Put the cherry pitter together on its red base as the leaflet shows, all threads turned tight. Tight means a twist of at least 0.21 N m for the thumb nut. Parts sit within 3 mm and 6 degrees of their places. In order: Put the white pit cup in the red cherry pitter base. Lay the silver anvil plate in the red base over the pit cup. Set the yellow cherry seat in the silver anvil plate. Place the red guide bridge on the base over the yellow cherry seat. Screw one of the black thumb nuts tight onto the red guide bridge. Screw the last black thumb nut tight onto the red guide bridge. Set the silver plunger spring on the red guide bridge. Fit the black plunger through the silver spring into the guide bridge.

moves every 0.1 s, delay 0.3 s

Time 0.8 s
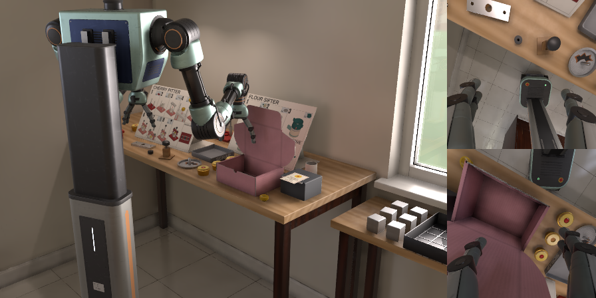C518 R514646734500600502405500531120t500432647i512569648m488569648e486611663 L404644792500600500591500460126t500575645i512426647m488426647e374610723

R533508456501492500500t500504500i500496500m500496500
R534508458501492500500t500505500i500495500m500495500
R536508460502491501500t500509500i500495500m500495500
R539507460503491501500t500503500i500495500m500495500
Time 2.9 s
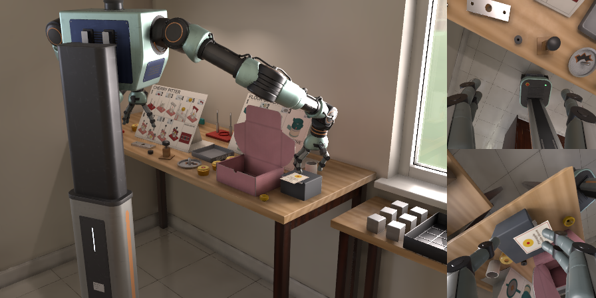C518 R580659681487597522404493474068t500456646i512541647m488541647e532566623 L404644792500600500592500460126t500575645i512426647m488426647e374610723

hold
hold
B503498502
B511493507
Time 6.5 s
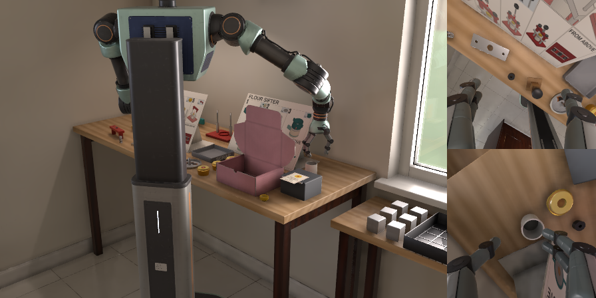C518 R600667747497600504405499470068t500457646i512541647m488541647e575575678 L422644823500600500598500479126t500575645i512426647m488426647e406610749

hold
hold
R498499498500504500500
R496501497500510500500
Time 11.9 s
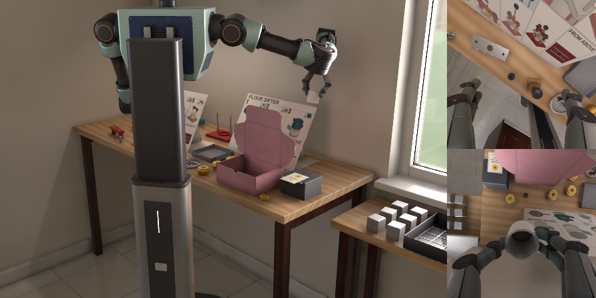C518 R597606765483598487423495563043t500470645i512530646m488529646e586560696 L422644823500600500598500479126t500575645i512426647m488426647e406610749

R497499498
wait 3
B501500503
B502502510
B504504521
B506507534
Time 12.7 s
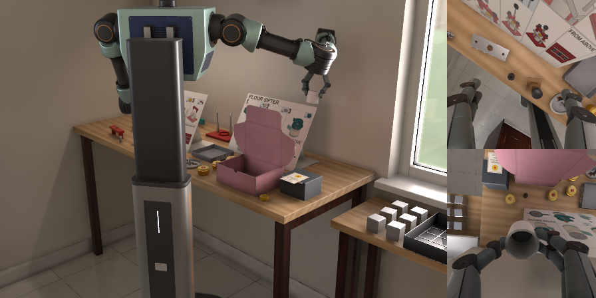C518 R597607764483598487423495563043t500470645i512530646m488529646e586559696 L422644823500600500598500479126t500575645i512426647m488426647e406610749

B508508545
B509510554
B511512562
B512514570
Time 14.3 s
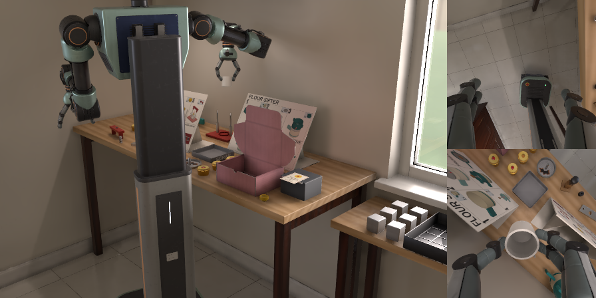C518 R501607858495598479400495501043t500470645i512530646m488529646e537559798 L329644794500600500589500545126t500575645i512426647m488426647e363610726

B502502510
R502499498
hold
hold
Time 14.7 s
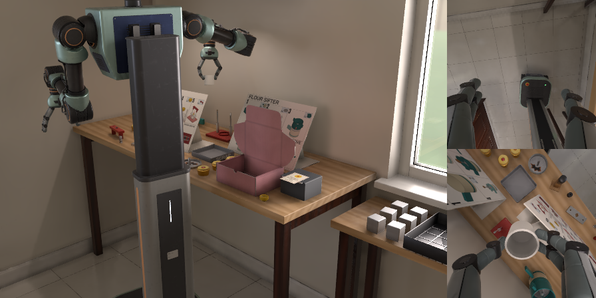C518 R483606865498598479401496491043t500470645i512530646m488529646e524559809 L318644784500600500585500553126t500575645i512426647m488426647e358610720

hold
hold
R502504500501500500500
R507511503502500500500
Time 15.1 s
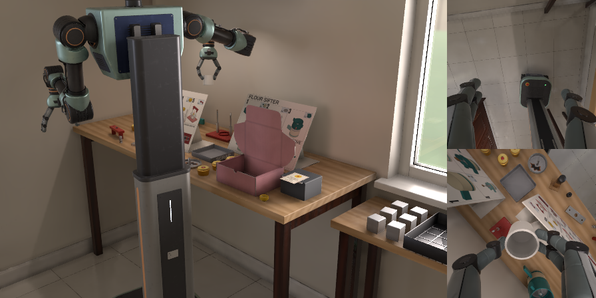C518 R482607866497598479401495490043t500470645i512530646m488529646e523559810 L317644783500600500584500554126t500575645i512426647m488426647e358610720

R513518506504499500500
R517524508505499500500
R521531511506499499500
R523536514507499500500
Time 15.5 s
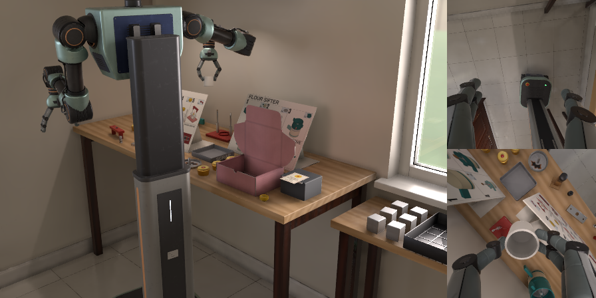C518 R483609867498598480401495490043t500470645i512530646m488529646e524559809 L317644783500600500584500554126t500575645i512426647m488426647e358610720

R523538515508499500500
R524538515508499499500
R521534512507499499500
R518529510506499500500
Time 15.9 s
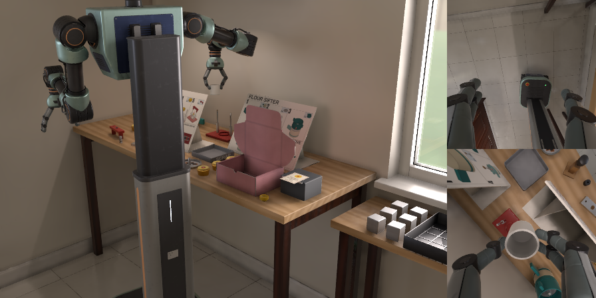C518 R491622872498599488401496488043t500470645i512530646m488529646e525560807 L317644783500600500584500554126t500575645i512426647m488426647e358610720

R513520507505499500500
R509513505
R505506502502500499500
hold
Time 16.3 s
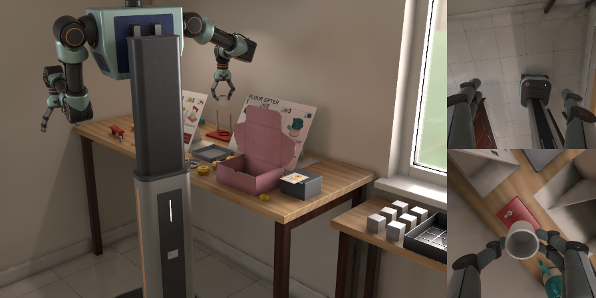C518 R500636878499600496401498487043t500470645i512530646m488529646e524566805 L317644783500600500584500554126t500575645i512426647m488426647e358610720

R500499498
hold
hold
hold
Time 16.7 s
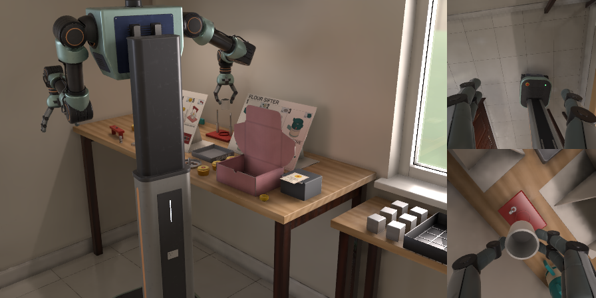C518 R503641881499600500401499486043t500470645i512530646m488529646e523569804 L317644783500600500584500554126t500575645i512426647m488426647e358610720

R498500498
R497501498
R496501499
R496501499
R496502498
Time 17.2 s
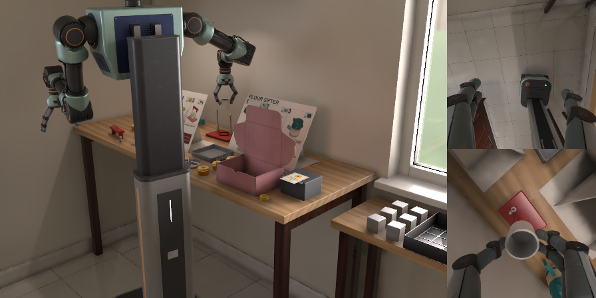C518 R503642881499600500401499486043t500470645i512530646m488529646e523569804 L317644783500600500584500554126t500575645i512426647m488426647e358610720

R497506498
R498520499
R499535499
R499545498
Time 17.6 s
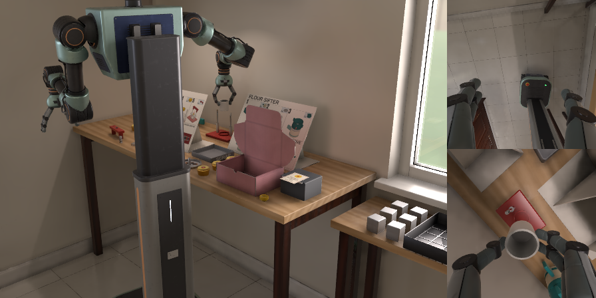C518 R501643881499600500401499486043t500470645i512530646m488529646e521571804 L317644783500600500584500554126t500575645i512426647m488426647e358610720

R499546499500500499500
R499545499
R499542499
R499529498
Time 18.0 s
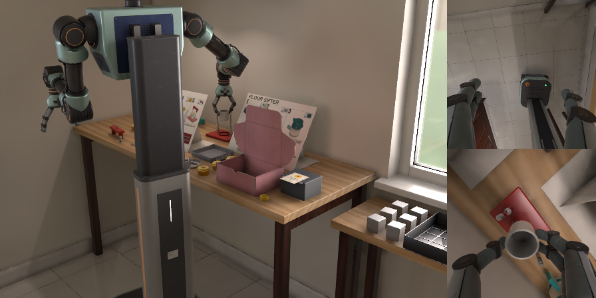C518 R501656881499600500401499486043t500470645i512530646m488529646e514580804 L317644783500600500584500554126t500575645i512426647m488426647e358610720

R499515498
R500506498
R500505498
hold
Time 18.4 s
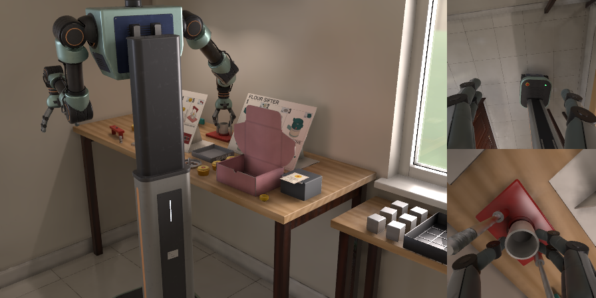C518 R501674881499600499401499486043t500470645i512530646m488529646e503588806 L317644783500600500584500554126t500575645i512426647m488426647e358610720

R500500499
hold
hold
Rt500512497i500490498m500491498
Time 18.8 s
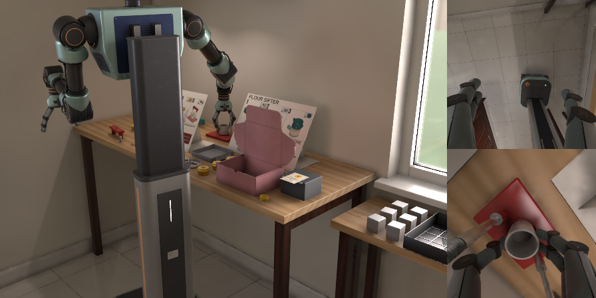C518 R501676881500600500401500486043t500470645i512530646m488529646e501589807 L317644783500600500584500554126t500575645i512426647m488426647e358610720

Rt500504499i500497499m500497499
R500499499t500499500i500501500m500501500
Rt500498500i500502500m500502500
Rt500497500i500503500m500503500
Rt500496500i500504500m500504500
Rt500494500i500506500m500507500
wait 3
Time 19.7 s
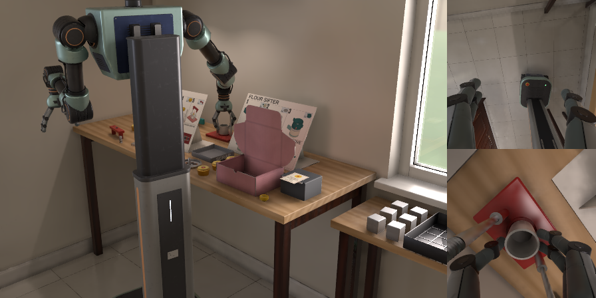C518 R501677881500600500401500486050t500466645i512533646m488532646e501589807 L317644783500600500584500554126t500575645i512426647m488426647e358610720

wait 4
R499498499
hold
hold
hold
R500491498t500499500
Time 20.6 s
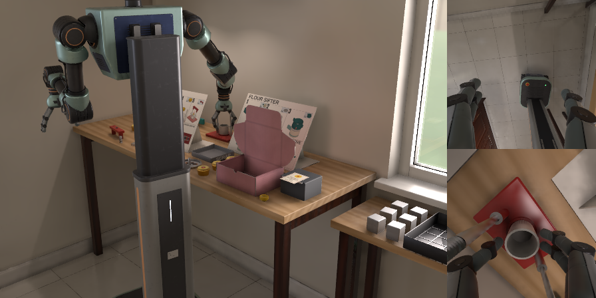C518 R501676881500600500401500486059t500461645i512538646m488538646e501589807 L317644783500600500584500554126t500575645i512426647m488426647e358610720

R500481498
R501471499
R500463499
R500453499
R499445498
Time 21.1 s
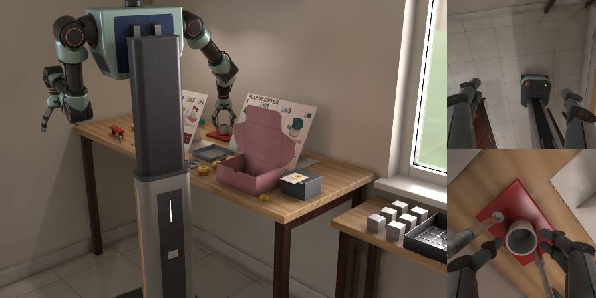C518 R501674881500600500401500486060t500461645i512538646m488538646e504588806 L317644783500600500584500554126t500575645i512426647m488426647e358610720

R492444498500498502500
R484446498500496503500
R475447497501494503500
R470450496501493503500
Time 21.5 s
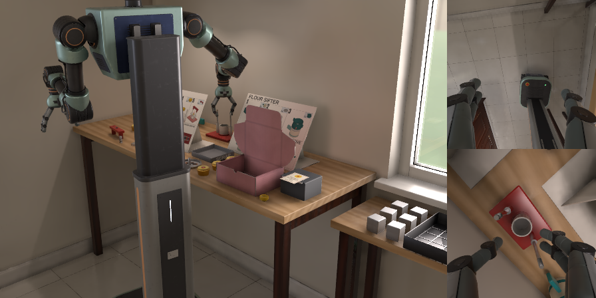C518 R501655881500600500401500486060t500461645i512538646m488538646e515580804 L317644783500600500584500554126t500575645i512426647m488426647e358610720

R466454493501492503500
R463458490502492503500
R460462487502492503500
R457466483502491503500
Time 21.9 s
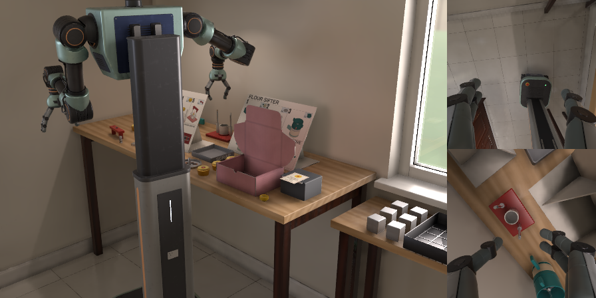C518 R491633881496600502403497478060t500460645i512538646m488538646e522568806 L317644783500600500584500554126t500575645i512426647m488426647e358610720

R454474478502491502500
R452484475502491502500
R450493473502491502500
R451501472502491501500
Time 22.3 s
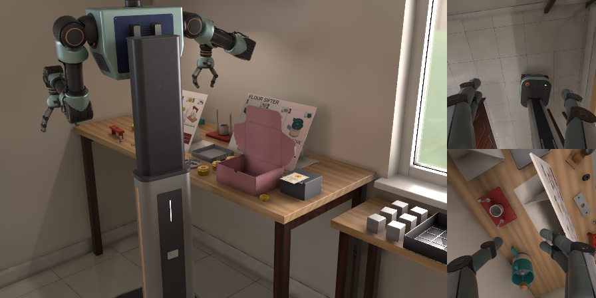C518 R474617876492600504406494466060t500460645i512538646m488538646e523564808 L317644783500600500584500554126t500575645i512426647m488426647e358610720

R452511472501491501500
R454520474501491501500
R456528477501491500500
R460534480501491500500
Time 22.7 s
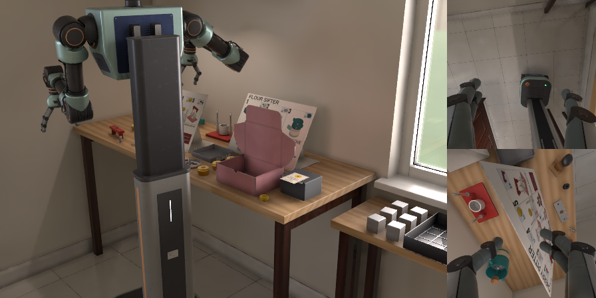C518 R456613867490599506411493455060t500460645i512538646m488538646e512578807 L317644783500600500584500554126t500575645i512426647m488426647e358610720

R463539483500490499500
R465543486499490499500
R467544490499491499500
R468546492500491498500
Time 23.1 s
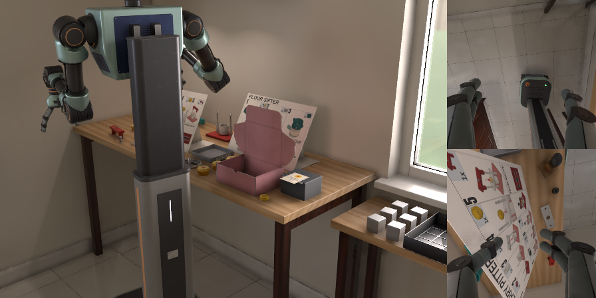C518 R435625857488599506419494442060t500460645i512538646m488538646e490599799 L317644783500600500584500554126t500575645i512426647m488426647e358610720

R469546492500491497500
R469545492500491497500
R468546491500491497500
R468544491500491496500
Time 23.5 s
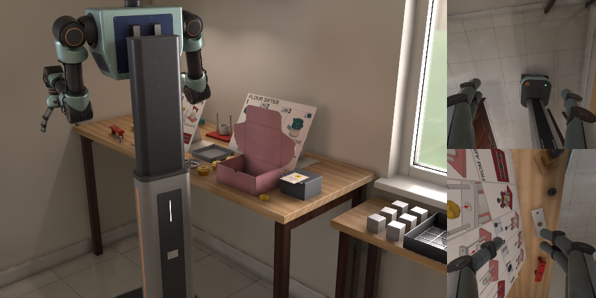C518 R420644852490599502428494431060t500460645i512538646m488538646e469609788 L317644783500600500584500554126t500575645i512426647m488426647e358610720

R472537492500492496500
R476531492500493497500
R483522494501495498500
R488515494501497498500
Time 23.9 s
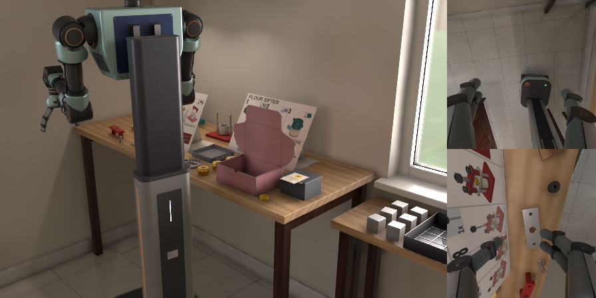C518 R407664849495600500437497422060t500460645i512538646m488538646e453610782 L317644783500600500584500554126t500575645i512426647m488426647e358610720

R494508496
hold
hold
hold
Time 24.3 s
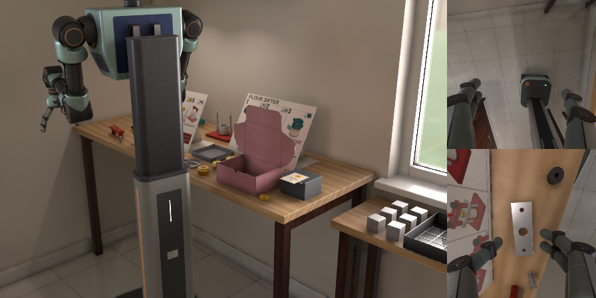C518 R399674847499600500443499418060t500460645i512538646m488538646e444608781 L316644783500600500584500554126t500575645i512426647m488426647e358610720

hold
hold
hold
R502499500 L501499499
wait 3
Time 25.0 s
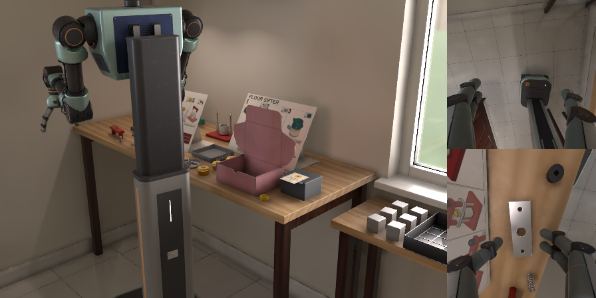C518 R398676846500600500444500417060t500460645i512538646m488538646e444608781 L317644783500600500584500554126t500575645i512426647m488426647e358610720

R500504500
R500508500
R500513501500499500500
R500516501
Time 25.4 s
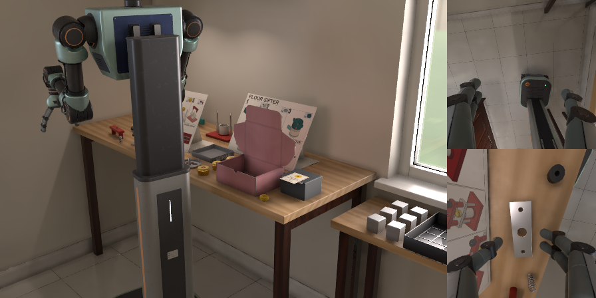C518 R399676847500600500444500417060t500460645i512538646m488538646e444608781 L317644783500600500584500554126t500575645i512426647m488426647e358610720

R500517501500500500500
R500516500
R500513499
R500508499
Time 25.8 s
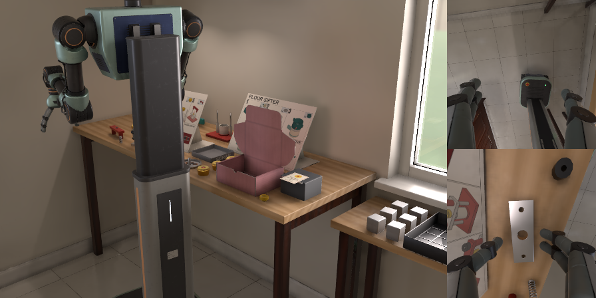C518 R398681847500600500444500417060t500460645i512538646m488538646e443607783 L317644783500600500584500554126t500575645i512426647m488426647e358610720

R500504499
R501501499
hold
Ri500501501m500501501
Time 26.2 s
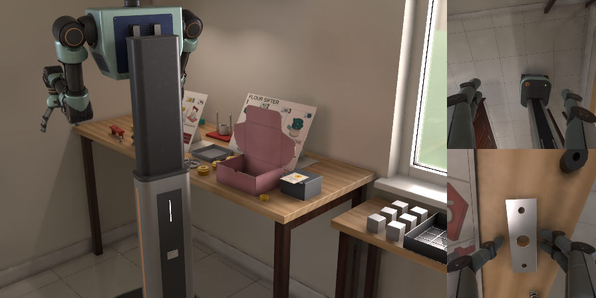C518 R398687847500600500444500417060t500460645i512538646m488538646e442607785 L317644783500600500584500554126t500575645i512426647m488426647e358610720

Rt500504501i500496501m500496501
Rt500512500i500488500m500488500
Rt500512500i500488500m500488500
Rt500511500i500488500m500488500
Rt500509498i500494499m500494499
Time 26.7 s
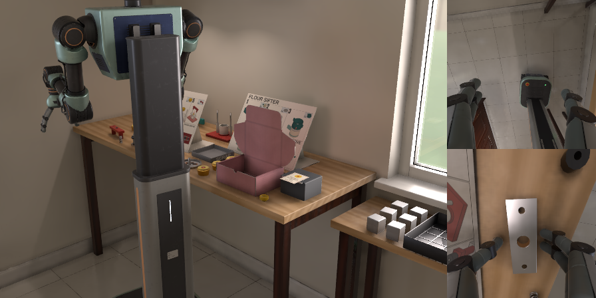C518 R398687847500600500444500417061t500461645i512538646m488538646e443606785 L317644783500600500584500554126t500575645i512426647m488426647e358610720

Rt500518494i500487496m500488496
R501500499t500526489i500481493m500481493
R501495499t500524490i500481494m500481494
R501488499t500527489i500477493m500477493
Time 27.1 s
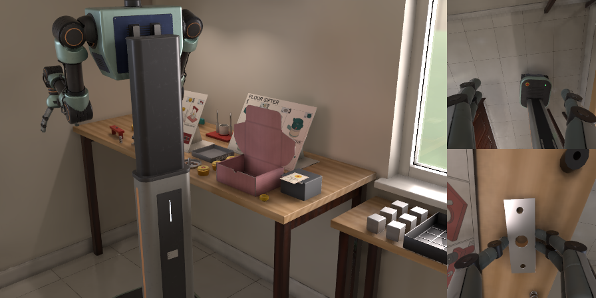C518 R398687847500600500444500417040t500471646i512529647m488529647e442606785 L317644783500600500584500554126t500575645i512426647m488426647e358610720

R504478501
R509472502
R518465505500501500500
R526461507500502500500
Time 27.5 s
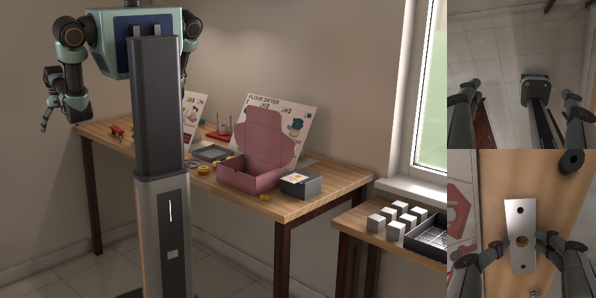C518 R398684847500600500444500417038t500473645i512528646m488528646e443607784 L317644783500600500584500554126t500575645i512426647m488426647e358610720

R531458509500502500500
R532458508500502501500
R532456506500502502500
R532454504499502502500
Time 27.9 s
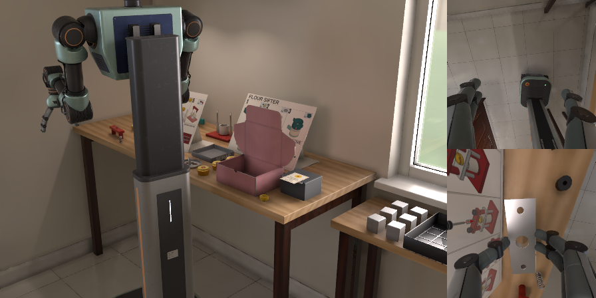C518 R406670850500600500443500418038t500473645i512528646m488528646e449609783 L317644783500600500584500554126t500575645i512426647m488426647e358610720

R531454502499503503500
R530454501499503504500
R530454502499503504500
R531455505499503503500
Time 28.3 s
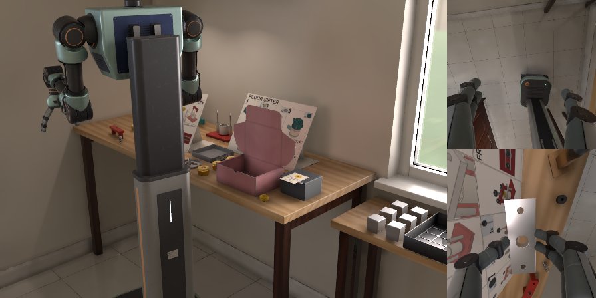C518 R420651853497600500440498420038t500473645i512528646m488528646e462610786 L317644783500600500584500554126t500575645i512426647m488426647e358610720

R532458509499503502500
R534460512499502502500
R536463516500502501500
R539466519500502499500
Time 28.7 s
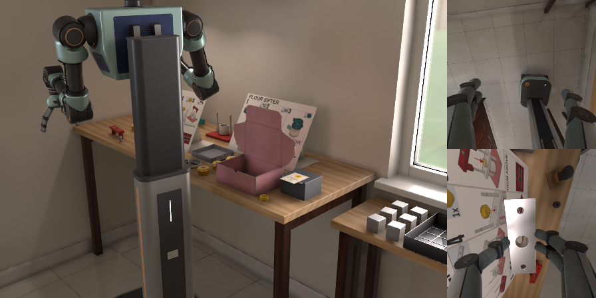C518 R432633854491600500437495423038t500473645i512528646m488528646e481605795 L317644783500600500584500554126t500575645i512426647m488426647e358610720

R541472521499503498500
R543478523499503497500
R544487523500502497500
R546495521500502497500
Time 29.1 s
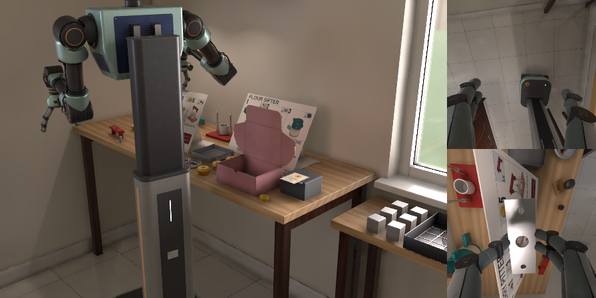C518 R448618862491600500435494425038t500473645i512528646m488528646e501590805 L317644783500600500584500554126t500575645i512426647m488426647e358610720

R546507518500502496500
R545518515500502496500
R541529510501502498500
R536535505501502499500
